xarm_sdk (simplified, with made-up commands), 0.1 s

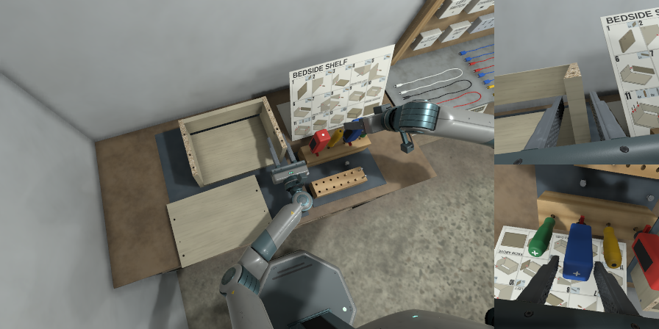R 643 -273 1062, 47 -1 -88, 1 100 0, 61. L 718 -16 953, 100 -2 0, -2 -100 -1, 45. Base. Camera 354 225 1810, 33 -11 -94, -32 -95 0
right.set_servo_cartesian([642.9, -273.5, 1061.5, -179.7, 27.8, 179.4])
right.set_gripper_position(403)
left.set_servo_cartesian([718.2, -16.1, 953.4, -87.3, -89.4, -93.7])
left.set_gripper_position(298)
base.move(0.0, 0.0, 0.0)

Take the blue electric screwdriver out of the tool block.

right.set_servo_cartesian([641.9, -273.7, 1024.4, -179.8, 27.9, 179.4])
left.set_servo_cartesian([718.0, -16.2, 953.7, -82.2, -89.5, -98.8])
base.move(-0.2, -0.2, 0.0)
